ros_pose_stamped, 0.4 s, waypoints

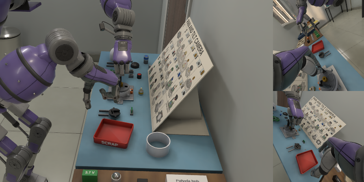R 536 -246 153, 0 0 -100, 82 57 -1, 46, tips 15 5 124, 15 88 125, 7 44 74, -10 40 66. L 527 6 89, 2 -3 -100, -22 98 -3, 0, tips 15 -39 124, 16 -54 126, 7 -45 65, -10 -42 57. Base. Camera 721 -887 633, -11 83 -55, 98 17 6
right_pose: {position: {x: 0.5361, y: -0.2460, z: 0.1529}, orientation: {x: -0.464, y: -0.886, z: 0.003, w: 0.001}}
right_gripper: {position: 0.0461}
right_thumb: {thumb_x: 0.0146, thumb_y: 0.0049, thumb_z: 0.1243}
right_index: {index_x: 0.0151, index_y: 0.0884, index_z: 0.1254}
right_middle: {middle_x: 0.0065, middle_y: 0.0436, middle_z: 0.0741}
right_ring: {ring_x: -0.0099, ring_y: 0.0404, ring_z: 0.0657}
left_pose: {position: {x: 0.5271, y: 0.0058, z: 0.0893}, orientation: {x: -0.109, y: 0.994, z: -0.014, w: 0.006}}
left_gripper: {position: 0.0000}
left_thumb: {thumb_x: 0.0150, thumb_y: -0.0387, thumb_z: 0.1245}
left_index: {index_x: 0.0162, index_y: -0.0541, index_z: 0.1256}
left_middle: {middle_x: 0.0068, middle_y: -0.0445, middle_z: 0.0648}
left_ring: {ring_x: -0.0099, ring_y: -0.0422, ring_z: 0.0574}
base: {forward: 0.0000, left: 0.0000, turn_left: 0.000}

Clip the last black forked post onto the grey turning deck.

right_pose: {position: {x: 0.5362, y: -0.2460, z: 0.1528}, orientation: {x: -0.464, y: -0.886, z: 0.003, w: 0.001}}
right_thumb: {thumb_x: 0.0145, thumb_y: 0.0050, thumb_z: 0.1243}
right_index: {index_x: 0.0151, index_y: 0.0888, index_z: 0.1254}
right_middle: {middle_x: 0.0065, middle_y: 0.0436, middle_z: 0.0736}
right_ring: {ring_x: -0.0099, ring_y: 0.0404, ring_z: 0.0658}
left_pose: {position: {x: 0.5261, y: 0.0056, z: 0.0840}, orientation: {x: -0.109, y: 0.994, z: -0.013, w: 0.006}}
left_thumb: {thumb_x: 0.0179, thumb_y: -0.0619, thumb_z: 0.1147}
left_index: {index_x: 0.0203, index_y: -0.0320, index_z: 0.1145}
left_middle: {middle_x: 0.0068, middle_y: -0.0445, middle_z: 0.0638}
left_ring: {ring_x: -0.0099, ring_y: -0.0428, ring_z: 0.0568}
